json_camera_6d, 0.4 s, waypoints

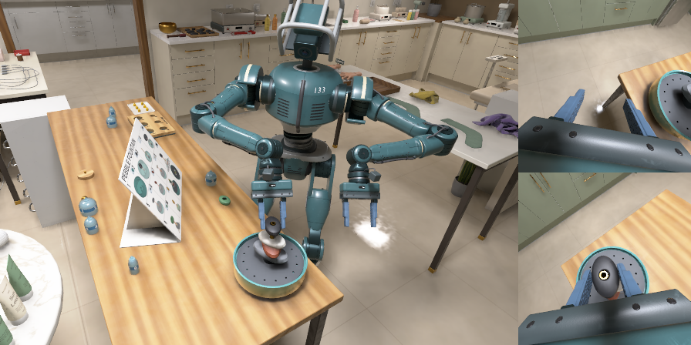R 38 143 935, 4 100 -8, -99 3 -12, 45. L 305 153 1028, -3 99 -15, -100 -3 -3, 70. Base. Camera 820, 5 -84 -55
{"right": {"position": [0.038, 0.143, 0.935], "rotation": [0.118, -0.086, -0.989, -0.992, 0.033, -0.121], "gripper": 0.045}, "left": {"position": [0.305, 0.153, 1.028], "rotation": [0.030, -0.152, -0.988, -0.999, -0.030, -0.026], "gripper": 0.070}, "base": [0.000, 0.000, 0.000]}

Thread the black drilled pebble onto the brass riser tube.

{"right": {"position": [0.036, 0.168, 0.951], "rotation": [0.118, -0.087, -0.989, -0.992, 0.033, -0.122], "gripper": 0.035}, "left": {"position": [0.305, 0.153, 1.028], "rotation": [0.030, -0.152, -0.988, -0.999, -0.030, -0.026], "gripper": 0.070}, "base": [0.000, 0.000, 0.000]}
